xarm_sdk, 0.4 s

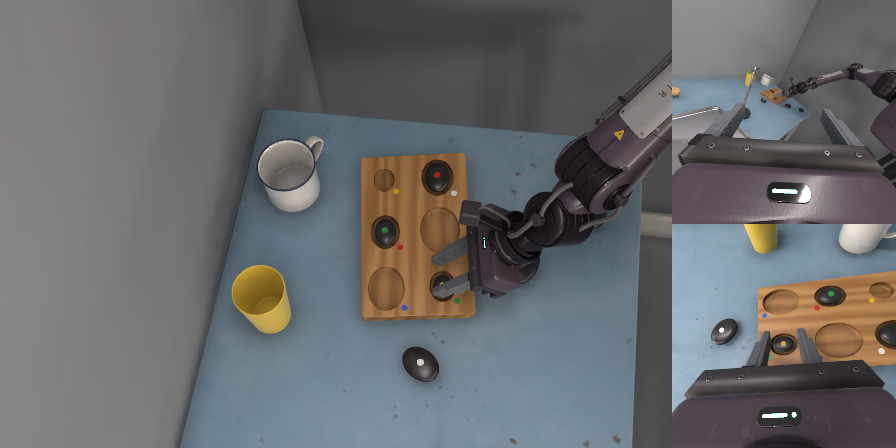R 397 -615 52, 57 -38 -73, -58 -81 -3, 38. L 580 46 327, -20 -98 -7, -92 16 35, 110. Camera 676 -238 1196, -16 -42 -89, -82 57 -12
right.set_servo_cartesian([396.7, -614.6, 51.6, -177.3, -43.0, -37.3])
right.set_gripper_position(292)
left.set_servo_cartesian([579.7, 46.2, 326.6, 101.7, -69.3, -22.5])
left.set_gripper_position(850)

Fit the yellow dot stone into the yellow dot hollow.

right.set_servo_cartesian([399.6, -608.9, 43.5, -183.8, -42.8, -32.7])
left.set_servo_cartesian([579.8, 46.7, 326.5, 101.6, -69.3, -22.4])
